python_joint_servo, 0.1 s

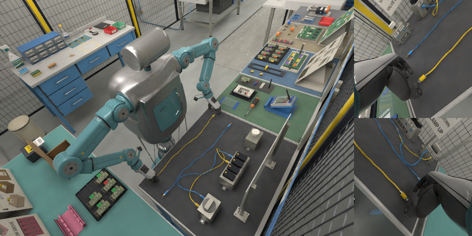R joints 11 86 -81 141 -22 -56 93, 204 -311 28, -3 -7 -100, 99 12 -4, 14, tips 17 26 107, 17 68 108, 6 43 74. L joints 11 85 -74 139 -13 -56 91, 235 321 29, -3 7 -100, -100 6 4, 14, tips 17 -27 106, 18 -67 108, 6 -43 74. Torso joints 411. Base. Camera 712 -499 1056, -49 46 -74, 77 62 -13
right.servo_j([0.192, 1.497, -1.408, 2.468, -0.383, -0.981, 1.631])
right.gripper.move(0.014)
right.move_thumb(0.017, 0.026, 0.107)
right.move_index(0.017, 0.068, 0.108)
right.move_middle(0.006, 0.043, 0.074)
left.servo_j([0.196, 1.476, -1.284, 2.430, -0.229, -0.977, 1.591])
left.gripper.move(0.014)
left.move_thumb(0.017, -0.027, 0.106)
left.move_index(0.018, -0.067, 0.108)
left.move_middle(0.006, -0.043, 0.074)
torso.move(0.411)
base.move(0.000, 0.000, 0.000)

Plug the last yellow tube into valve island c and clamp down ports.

right.servo_j([0.194, 1.487, -1.407, 2.466, -0.377, -0.987, 1.624])
right.move_thumb(0.016, 0.026, 0.107)
left.servo_j([0.196, 1.464, -1.285, 2.426, -0.230, -0.983, 1.587])
left.move_index(0.018, -0.067, 0.107)
left.move_middle(0.007, -0.043, 0.074)
